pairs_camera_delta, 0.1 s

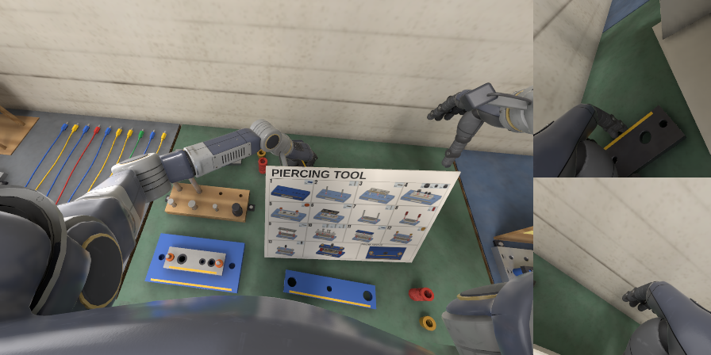R 352 -82 460, 0 47 88, 14 -87 47, 96, tips 15 -12 123, 21 106 124, 4 106 125, -13 107 122, -28 104 102. L 109 -30 784, 0 47 88, -96 26 -14, 60, tips 16 -14 124, 23 -89 129, 5 -88 126, -10 -42 56, -22 -42 51. Base. Head 8 62. Camera 694, 0 -47 -88

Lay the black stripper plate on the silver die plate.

R: position x=+0 y=+0 z=+0 rotation rx=+0.0 ry=+0.1 rz=+0.0 | L: position x=+3 y=-1 z=+0 rotation rx=-0.1 ry=-1.2 rz=-2.2 grip=+1 thumb thumb_x=+0 thumb_y=+0 thumb_z=+0 index index_x=+0 index_y=+0 index_z=+0 middle middle_x=+0 middle_y=+0 middle_z=+0 ring ring_x=+0 ring_y=+0 ring_z=+0 little little_x=+1 little_y=+1 little_z=+0
